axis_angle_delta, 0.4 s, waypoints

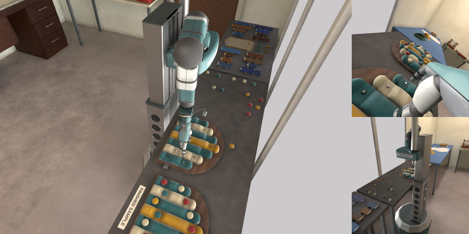R 156 -310 83, 15 -1 -99, 4 -100 2, 52, tips 15 2 124, 15 95 125, 6 44 74. Base. Camera 320 -920 997, -23 63 -74, 93 37 2

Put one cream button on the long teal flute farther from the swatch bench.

position: 8.2 6.5 1.0; rotation: -0.01 0.10 1.00 20.9; gripper: 2.7; thumb: 0.0 1.7 0.0; index: 0.0 -2.0 0.0; middle: 0.0 -0.1 0.0
base: 0.0 0.0 0.0
